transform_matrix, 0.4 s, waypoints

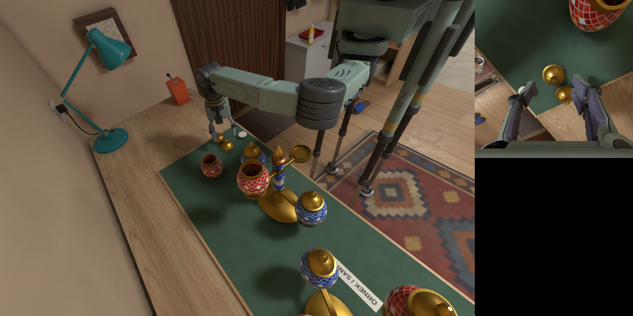R 621 -265 90, 0 0 -100, 84 -54 0, 65. Base. Camera 926 312 664, -34 -57 -75, -76 63 -14
matrix: 0.543 0.839 0.001 0.621 0.839 -0.543 -0.004 -0.265 -0.002 0.003 -1.000 0.090; gripper: 0.065
base: 0.000 0.000 0.000

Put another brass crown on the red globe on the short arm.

matrix: 0.543 0.840 0.001 0.621 0.840 -0.543 -0.004 -0.264 -0.003 0.003 -1.000 0.060; gripper: 0.027
